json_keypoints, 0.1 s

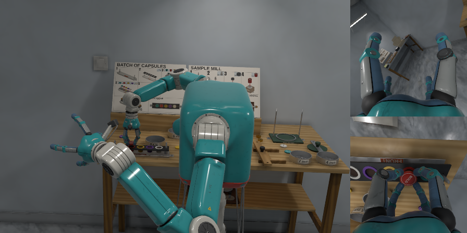R 395 -392 71, 0 1 -100, 78 -63 -1, 33, tips 0 -23 123, 22 0 123, 0 23 123, -23 0 123. L 415 376 385, 72 -69 -7, -69 -72 2, 126, tips 0 73 123, 73 0 123, 0 -73 123, -73 0 123. Base. Camera 58 1449 844, 6 -94 -32, -100 -8 4
{"right": {"points": [395.6, -393.3, 190.6, 375.0, -375.1, 70.9, 415.8, -408.2, 70.4], "thumb": [0.0, -23.0, 123.0], "index": [22.5, 0.0, 123.2], "middle": [0.0, 23.0, 123.3], "ring": [-23.3, 0.0, 122.8]}, "left": {"points": [329.3, 459.3, 393.7, 364.9, 323.6, 386.6, 466.0, 428.9, 383.2], "thumb": [0.0, 72.7, 123.1], "index": [72.8, 0.0, 123.1], "middle": [0.0, -72.8, 123.1], "ring": [-72.8, 0.0, 123.1]}, "base": [0.0, 0.0, 0.000]}

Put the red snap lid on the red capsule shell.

{"right": {"points": [396.8, -393.1, 177.7, 382.0, -379.6, 57.9, 411.3, -403.5, 57.5], "thumb": [0.0, -18.5, 121.5], "index": [16.6, 0.0, 120.9], "middle": [0.0, 17.0, 121.1], "ring": [-18.2, 0.0, 121.2]}, "left": {"points": [329.6, 459.2, 393.6, 365.2, 323.5, 386.5, 466.4, 428.8, 383.1]}, "base": [-0.1, 0.0, 0.000]}
